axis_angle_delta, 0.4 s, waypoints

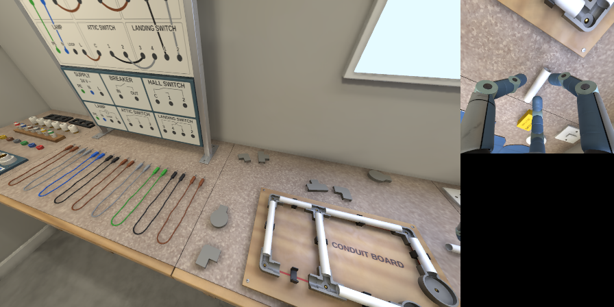R 321 -363 69, -1 0 -100, 99 -14 -1, 39, tips 0 -27 147, 24 14 147, -24 14 147. Base. Camera 87 224 483, 75 12 -65, 16 -99 0

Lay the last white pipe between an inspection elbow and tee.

position: 2.0 -3.6 -0.1; rotation: -0.89 -0.46 0.03 0.5; gripper: 3.9; thumb: 0.0 0.0 0.0; index: 0.0 0.0 0.0; middle: -0.1 0.0 0.0
base: 0.0 0.0 0.0
